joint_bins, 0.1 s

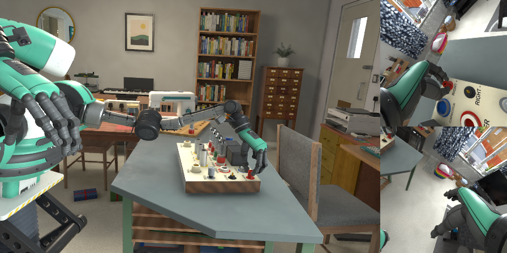R joints 137 92 -72 128 -79 103 -142, 343 -328 285, 1 0 -100, 100 0 1, 96, tips 15 -12 123, 21 106 124, 4 106 125, -13 107 122, -28 104 102. L joints 83 15 -30 46 50 -77 -20, 733 169 75, -1 -1 -100, -85 53 0, 11, tips 16 -32 124, 24 -59 125, 6 -58 125, -9 -40 59, -21 -40 54. Torso joints 199. Base. Camera 643 -729 433, -13 96 -24, 99 15 5

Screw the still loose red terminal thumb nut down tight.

128 128 128 128 128 128 128 255 128 128 128 128 128 128 128 128 128 128 128 128 128 128 128 128 128 128 128 128 128 127 37 128 129 128 128 127 128 128 127 128 128 128 128 128 128 128 128 128 128 128
